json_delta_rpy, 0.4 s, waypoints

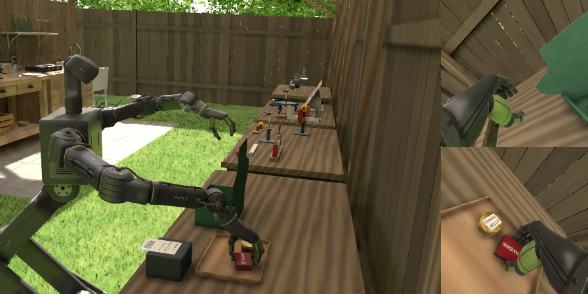R 637 -428 826, -1 0 -100, 100 -3 -1, 50, tips 15 12 124, 21 76 125, 4 77 125, -13 76 122, -28 75 109. L 618 177 1081, 40 -13 -91, -87 28 -42, 44, tips 15 -17 124, 21 -76 125, 4 -76 125, -12 -77 122, -27 -79 109. Base. Camera 432 -1677 1514, 9 96 -25, 100 -8 5

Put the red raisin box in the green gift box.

{"right": {"position": {"x": 0.1, "y": 0.3, "z": 21.6}, "grip": 0.34, "thumb": {"thumb_x": 0.5, "thumb_y": 15.4, "thumb_z": -2.0}, "index": {"index_x": 0.0, "index_y": -7.4, "index_z": -1.2}, "middle": {"middle_x": -0.1, "middle_y": -5.4, "middle_z": -0.9}, "ring": {"ring_x": -0.1, "ring_y": -2.0, "ring_z": -0.9}, "little": {"little_x": -0.1, "little_y": -2.0, "little_z": 0.0}}, "left": {"position": {"x": 0.1, "y": 0.0, "z": 0.0}, "thumb": {"thumb_x": 0.0, "thumb_y": 0.3, "thumb_z": 0.0}, "index": {"index_x": 0.0, "index_y": -0.5, "index_z": 0.0}, "middle": {"middle_x": 0.0, "middle_y": 0.2, "middle_z": 0.0}, "ring": {"ring_x": 0.0, "ring_y": 0.2, "ring_z": 0.0}, "little": {"little_x": 0.1, "little_y": -0.1, "little_z": 0.0}}}
